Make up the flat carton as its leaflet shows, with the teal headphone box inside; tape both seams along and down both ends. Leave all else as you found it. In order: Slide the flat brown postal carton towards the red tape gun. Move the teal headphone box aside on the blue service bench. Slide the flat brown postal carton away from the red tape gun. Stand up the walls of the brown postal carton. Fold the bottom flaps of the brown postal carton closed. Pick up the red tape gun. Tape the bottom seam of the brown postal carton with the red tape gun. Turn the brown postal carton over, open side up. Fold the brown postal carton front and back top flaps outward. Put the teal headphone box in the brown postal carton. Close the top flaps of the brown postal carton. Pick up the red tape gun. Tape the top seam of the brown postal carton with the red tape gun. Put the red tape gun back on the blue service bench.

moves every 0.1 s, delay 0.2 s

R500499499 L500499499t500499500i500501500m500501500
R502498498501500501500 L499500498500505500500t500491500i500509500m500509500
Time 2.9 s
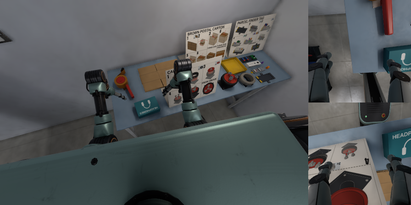C564 R535658347500600500402500481126t500425646i512574647m488574647e549624272 L433659331500600500598500519126t500575645i512426647m488426647e447623256

R506497496503501501500 L496502496500513500500t500488500i500512500m500512500
R509496494505501502500 L494504495500518500500t500489500i500511500m500511500
R509495493505501503500 L494504495500519500500t500492500i500511500m500511500
R508494494505501503500 L494504495500519500500t500493500i500511500m500511500
R508493495504501502500 L495504495501519500500t500494500i500511500m500511500
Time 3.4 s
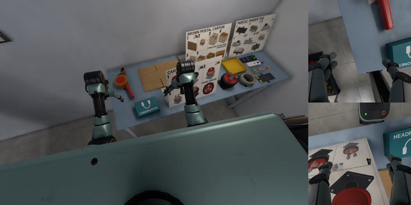C564 R538657346498600505402499482126t500425646i512574647m488574647e552625269 L431660330500600500600500500107t500563646i512439647m488439647e446623255

R508492495504501503500 L494504495501520500500t500494500i500511500m500511500
R508489496504501503500 L494503495500520500500t500494500i500511500m500511500
R508488497504501503500 L494503495500519500500t500493500i500511500m500511500
R508487498504501503500 L494503494500519500500t500492500i500511500m500511500
R507487498504501503500 L494503494500519500500t500491500i500512500m500512500
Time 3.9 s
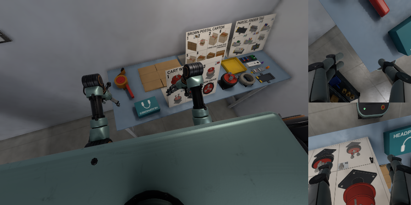C564 R542653344493599513401495484126t500425646i512574647m488574647e560626265 L428663328500600500594500465080t500553646i512455647m488455647e443624252

R507486499503502503500 L495503495500519500500t500491500i500511500m500511500
R507485500503502503500 L495503495500520500500t500491500i500505500m500505500
R507486501503502503500 L494503495500519500500t500490500i500504500m500504500
R507486501502502502500 L494503495500519500500t500489500
R508486501502502502500 L495503494500519500500t500494499i500508499m500508499
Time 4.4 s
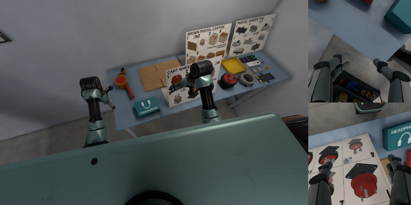C564 R545646344488597519401491486126t500425646i512574647m488574647e571625265 L425665325500600500575500434054t500540646i512469647m488469647e440625250

R508486501502502502500 L494503494500519500500t500497500i500501500m500501500
R509487500502503502500 L494503494500520500500t500498500
R509487501502504502500 L494502495500520500500t500498500
R510488501501504503500 L495502495501519500500
R510488500501504502500 L494502495501519500500
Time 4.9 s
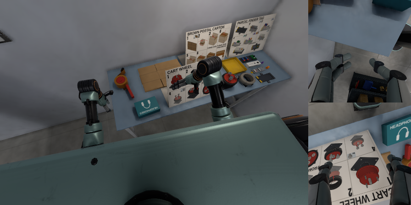C564 R550640345486596523401488491126t500425646i512574647m488574647e582622266 L422667323500600500548500412042t500531646i512472647m488472647e436626247

R511489499501505502500 L495503494500519500500
R511489499501505502500 L495503494500520500500
R511490499500505501500 L494502494500519500500
R510491499500505501500 L494502494500519500500
R509490498499505501500 L494502494500520500500
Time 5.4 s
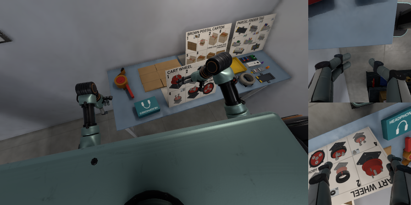C564 R555634345484595526401484499126t500425646i512574647m488574647e597615268 L419668321500600500514500401042t500531646i512471647m488471647e433626244

R509490498499505501500 L495502495500520500500
R508490498500505500500 L495502495500519500500
R508491498499505500500 L495503494500519500500
R508491497499505500500 L494502494500519500500
R508491498499505500500 L494501494500519500500
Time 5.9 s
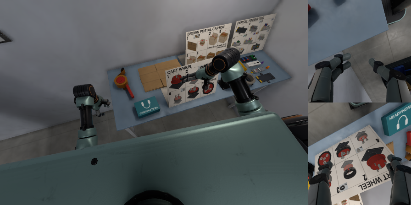C564 R560629345486595526402483508126t500425646i512574647m488574647e607608269 L416670318500600500479500402042t500531646i512471647m488471647e430626241

R507490498499505500500 L495501494500519500500
R507489498499505500500 L495502494500520500500
R507490497499505500500 L495502495500519500500
R506490497499505500500 L495502494500519500500
R505490497498505500500 L495502494500519500500
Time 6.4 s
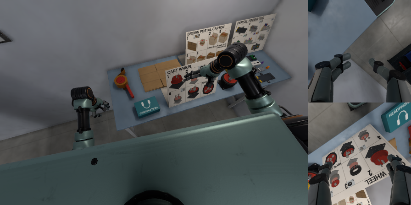C564 R564625345488596526403484518126t500425646i512574647m488574647e614601271 L414671316500600500446500416042t500531646i512471647m488471647e427626239

R506489497498505499500 L495502494500520500500
R506490497498505499500 L494501495500519500500
R504493497499504500500 L496501496500514500500
L498500497500507500500
hold
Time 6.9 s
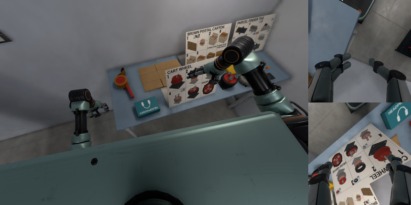C564 R567620344491597523405485527126t500425646i512574647m488574647e618595273 L411672313500600500420500439042t500531646i512471647m488471647e424626236

R500499498 L500499499
hold
hold
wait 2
R500498498 L500499498
hold
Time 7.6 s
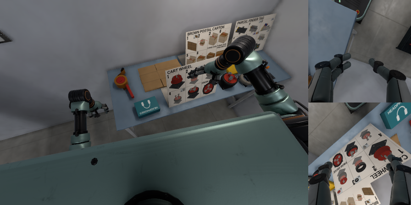C564 R567620343491597524405484528126t500425646i512574647m488574647e619593273 L411672313500600500418500442042t500531646i512471647m488471647e424626236

hold
L499499499
hold
B499499499
B496490495
B489475489
B483462484
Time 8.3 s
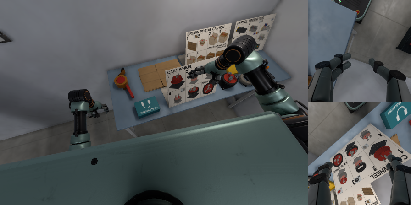C564 R567620343491597523405485528126t500425646i512574647m488574647e620593273 L411672313500600500418500442042t500531646i512471647m488471647e424626235

B481457482
R510500496 B483462483
B488473488
B496489495
B508499498
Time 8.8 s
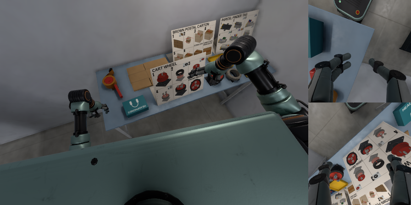C564 R567620343491597524405484528126t500425646i512574647m488574647e618592273 L410672313499600500418499442042t500531646i512471647m488471647e421626235

B522501498
B535498496
B545495493
B552492491
B559491491
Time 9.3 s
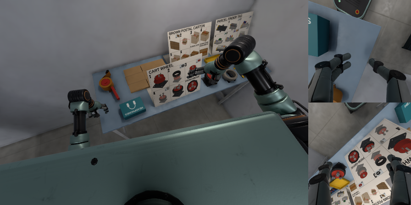C564 R568618344492597524405485528126t500425646i512574647m488574647e622594276 L411673314500600500418501442042t500531646i512471647m488471647e426626238

B563492491
B560493491
B557493492
B551494493
B543495493
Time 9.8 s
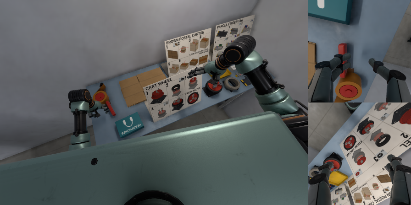C564 R567620343491597523405484528126t500425646i512574647m488574647e619593272 L411672313500600499418499442042t500531646i512471647m488471647e423626235

B532496495
B520497497
hold
hold
hold
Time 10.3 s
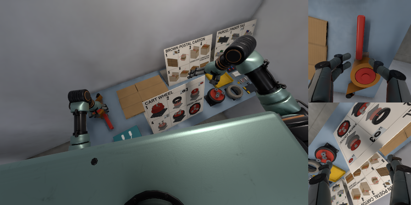C564 R567620342491597523405485528126t500425646i512574647m488574647e620592271 L411672312500600499418499442042t500531646i512471647m488471647e423626233

hold
hold
hold
hold
hold
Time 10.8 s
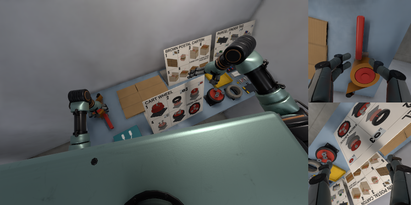C564 R567619343491597524405484528126t500425646i512574647m488574647e620593274 L411672313500600500418500442042t500531646i512471647m488471647e423626236

hold
hold
L501516497
L502532497500499500500
L502535497
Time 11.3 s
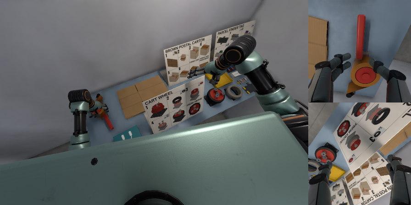C564 R567619343491597524405484528126t500425646i512574647m488574647e620593273 L411672313500600500418500442042t500531646i512471647m488471647e423626236

L500526499
L500518498501500500500
L500510498
L500504499
hold
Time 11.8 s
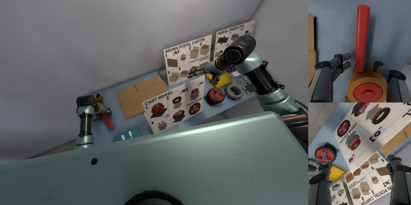C564 R567620343491597523405484528126t500425646i512574647m488574647e620593273 L411687312500600500419500441042t500531646i512471647m488471647e426626234

hold
hold
Lt500491500i500509500m500509500
Lt500488500i500513500m500513500
Lt500488500i500513500m500513500
Lt500496499i500504499m500504499
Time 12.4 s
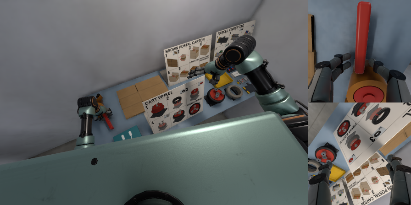C564 R567620343491597523405485528126t500425646i512574647m488574647e620593273 L411688312500600500419500441039t500529646i512473647m488473647e427626234

Lt500488495i500510496m500510496
Lt500483493i500513495m500513495
Lt500481492i500514494m500515494
Lt500479491i500516494m500517494
hold
Lt500480491m500516494
Lt500481491i500515494
hold
Lt500482492m500515494
hold
L502494501499498496500
L507487505498493490500
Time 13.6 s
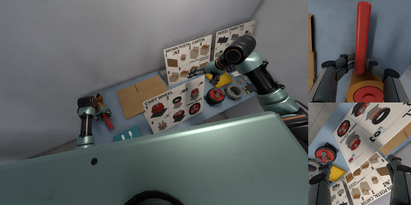C564 R567619343491597523405485528126t500425646i512574647m488574647e620593273 L411688312500600500419500441016t500517645i512484646m488484646e427626234

L510482508497490486500i500514495
L510479509497489484500
L509479510497489484500
L507479510497489484500
L506478510497489484500
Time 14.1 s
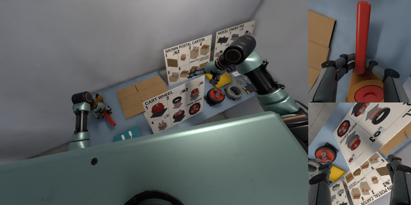C564 R567620343491597523405485528126t500425646i512574647m488574647e620593273 L416682315518598498428512432016t500518645i512484646m488484646e421625238

L504479511497489484500t500482492i500513495m500513495
L503480512497489484500
L501480512497489484500
L500480512497489484500
L498480512497489484500
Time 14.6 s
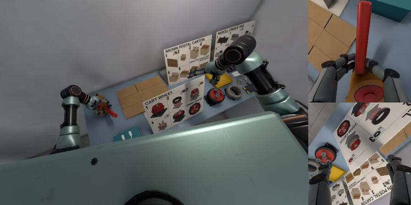C564 R567619343491597524405485528126t500425646i512574647m488574647e620593273 L420672322547588499449526418016t500518645i512484646m488484646e411621245

L496481512497489484500
L494482512497489484500
L493483512497489484500
L492483512497489484500
L490482512497489485500
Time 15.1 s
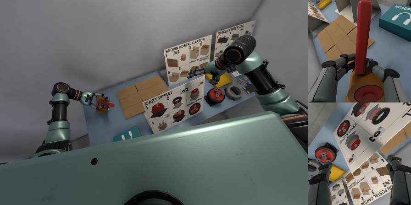C564 R567619343491597523405485528126t500425646i512574647m488574647e620593273 L419662329570571506476531408016t500518645i512485646m488484646e404616250

L489481511497489485500
L487479511497489484500
L486479511497489484500
L485479511497489484500
L484480510497489485500
